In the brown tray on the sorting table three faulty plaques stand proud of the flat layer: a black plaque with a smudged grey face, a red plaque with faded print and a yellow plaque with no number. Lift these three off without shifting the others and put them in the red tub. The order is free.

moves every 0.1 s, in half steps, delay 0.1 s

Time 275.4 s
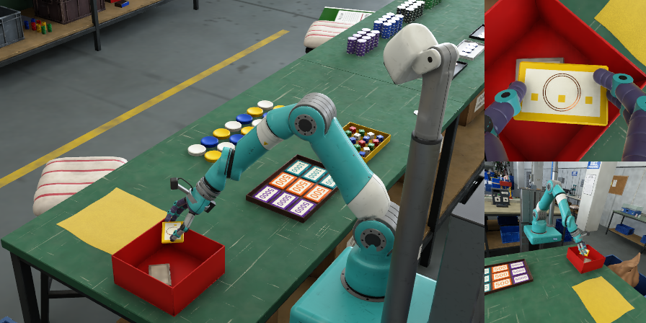C531 R461760592436576487480500598063t500459623i510530623m490543623e541674579

R471572465500492500500
R485574486500496500500
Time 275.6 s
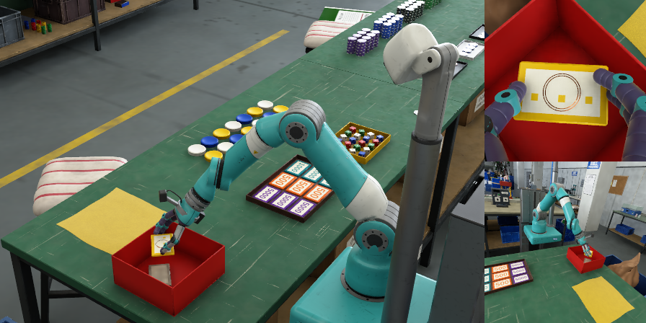C531 R457766586437576484475500597063t500459623i510530623m490543623e535679579

R497564497
R502544501
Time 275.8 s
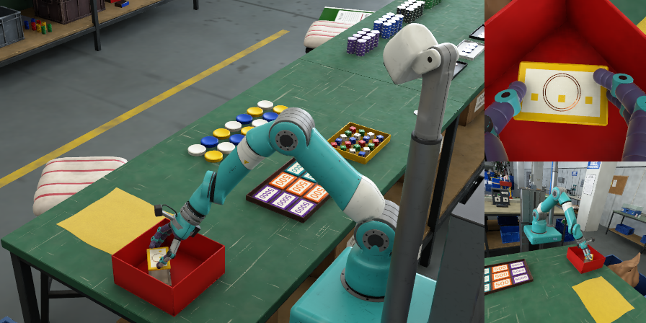C531 R455774585438576483474500597063t500459623i510530623m490543623e532683580

R501528502
R501522502
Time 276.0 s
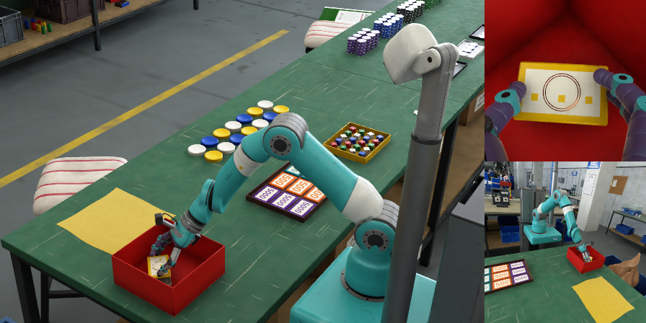C531 R456778585438576483474500597063t500459623i510530623m490543623e530685580

R501520502t500508500m500489500
Rt500503500m500496500
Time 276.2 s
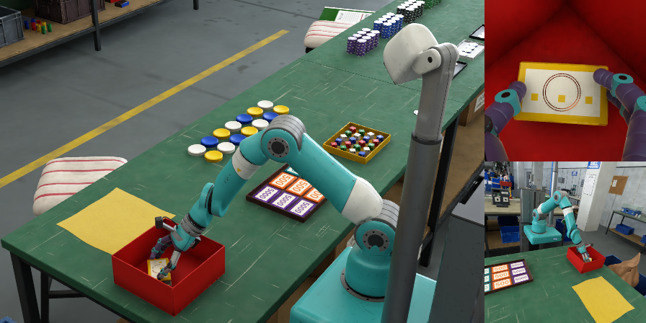C531 R456781585437576483474500597063t500459623i510530623m490543623e529686581

R500502500t500499500i500501500m500501500
Rt500498500i500503500m500502500
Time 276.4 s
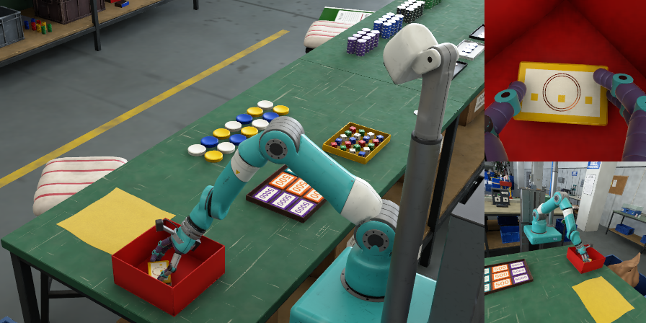C531 R456782585437576483474500597064t500459623i510530623m490543623e529686581

Rt500496500i500504500m500503500
Rt500495500i500507500m500505500
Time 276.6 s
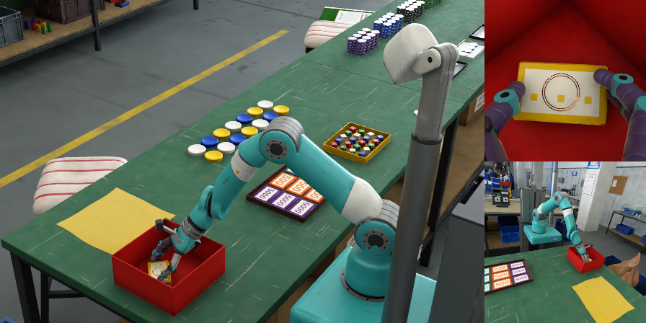C531 R456782585437576483474500597066t500458623i510531623m490544623e529686581

Rt500498500i500512500m500502500
Rm500498500
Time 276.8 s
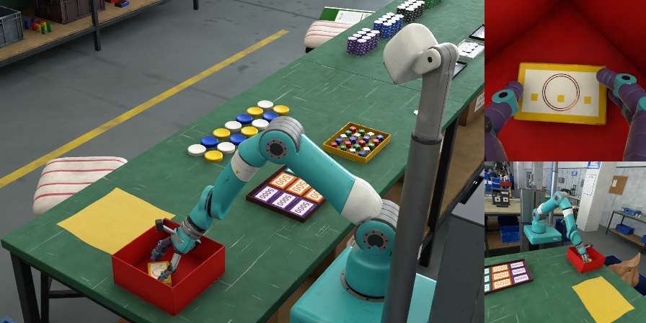C531 R456782585437576483474500597072t500455623i510535623m490547623e529686581

hold
hold
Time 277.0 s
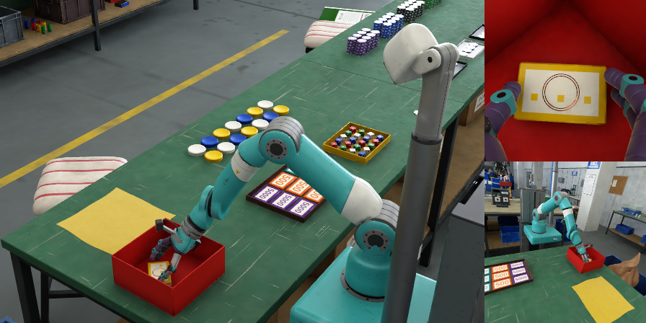C531 R456782585437576483474500597075t500455623i510542623m490546623e529686581

hold
hold
R502478501
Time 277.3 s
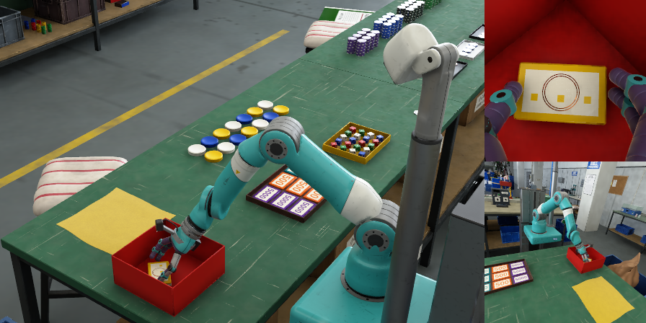C531 R456782585437576483474500597075t500455623i510543623m490545623e529686581

R504454501
R509428502
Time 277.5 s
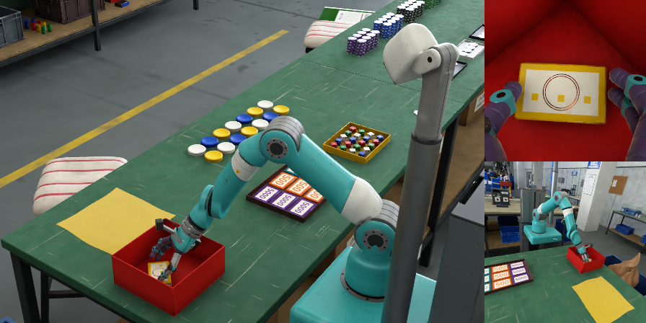C531 R456778585437576483474500597075t500455623i510544623m490544623e532683580

R509408502t500496500i500504500m500503500
R513398502t500492500i500508500m500507500
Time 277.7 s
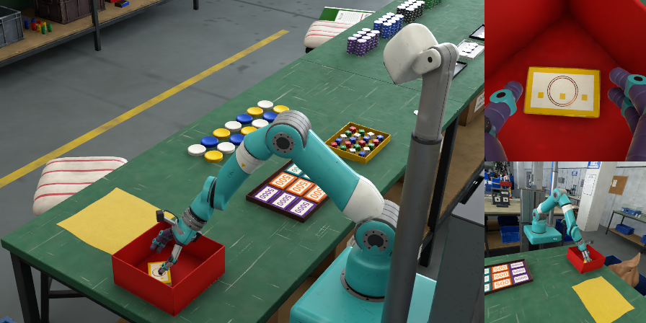C531 R457770585437576483474500597075t500455623i510544623m490544623e537677578

R516398504
R516402506
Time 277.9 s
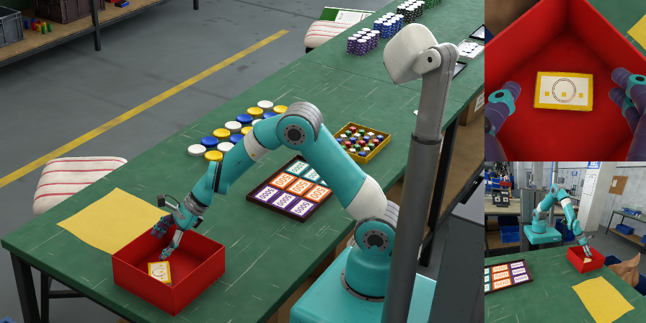C531 R458758585437576484475500597084t500450623i510548623m490548623e543672577

R516410506
R514432504
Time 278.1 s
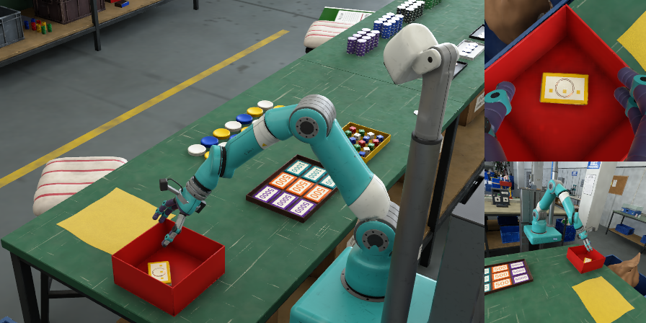C531 R460748586437576484475500597089t500448623i510551623m490551623e549668575

R509456503
R504478501
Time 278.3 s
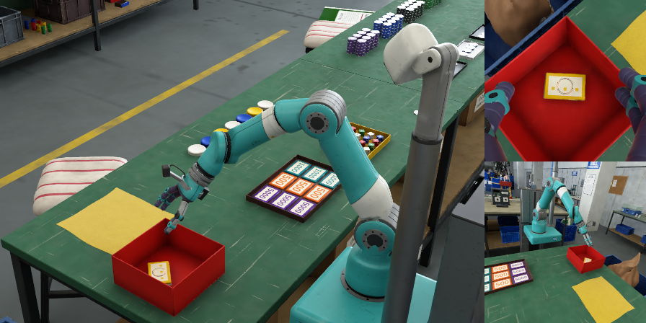C531 R462741586437576484475500597089t500447623i510551623m490551623e551666574

hold
R500500500
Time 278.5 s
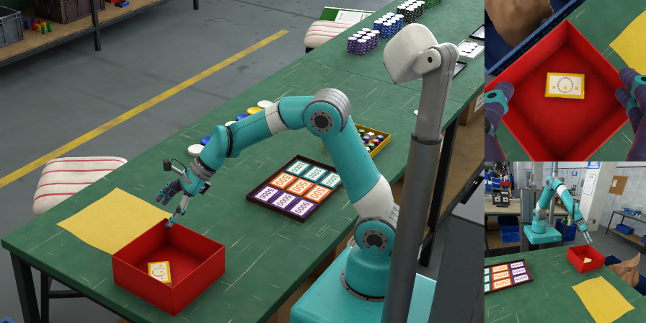C531 R462739586437576484475500597090t500447623i510551623m490551623e552666574

hold
hold
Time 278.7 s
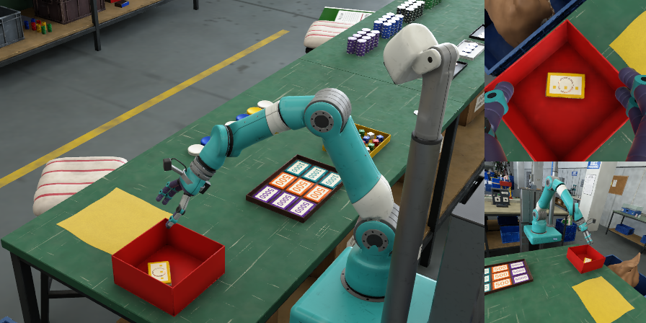C531 R462739586437576483474500597090t500447623i510551623m490551623e552666574

hold
hold
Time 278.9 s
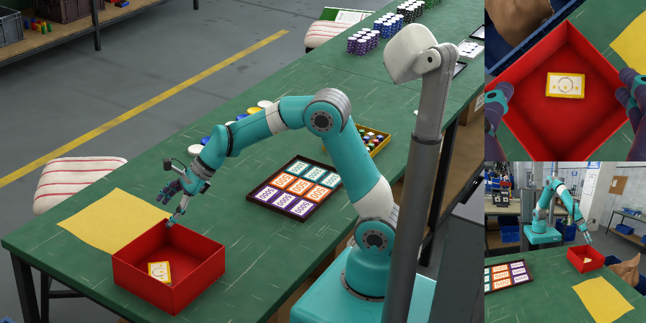C531 R462739586437576483474500597090t500447623i510551623m490551623e552666574

hold
hold
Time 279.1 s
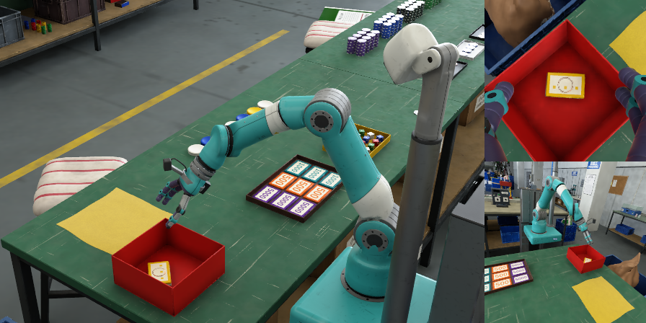C531 R462739586437576483474500597090t500447623i510551623m490551623e552666574

hold
hold
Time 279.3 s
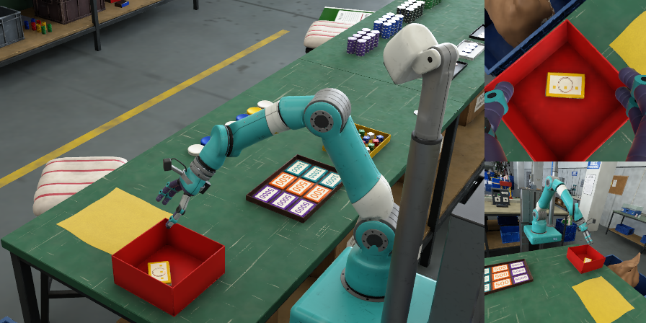C531 R462739586437576483474500597090t500447623i510551623m490551623e552666574

done
